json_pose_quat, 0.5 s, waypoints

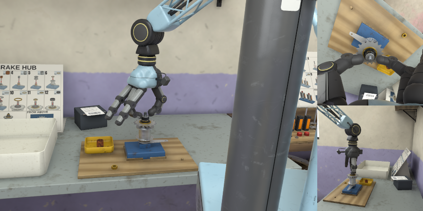R 612 386 150, 0 0 -100, -71 71 0, 28, tips 0 -27 158, 30 124 157, 0 25 160, -30 125 157. Camera -309 280 453, 96 6 -27, 8 -100 4
{"arm": {"position": [0.612, 0.386, 0.150], "rotation": [0.001, 0.382, -0.924, 0.001], "gripper": 0.028, "thumb": [0.000, -0.027, 0.158], "index": [0.030, 0.124, 0.157], "middle": [0.000, 0.025, 0.160], "ring": [-0.030, 0.125, 0.157]}}

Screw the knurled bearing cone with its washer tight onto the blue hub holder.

{"arm": {"rotation": [0.000, 0.766, -0.643, 0.001], "thumb": [0.000, -0.026, 0.158], "middle": [0.000, 0.025, 0.161], "ring": [-0.030, 0.124, 0.157]}}
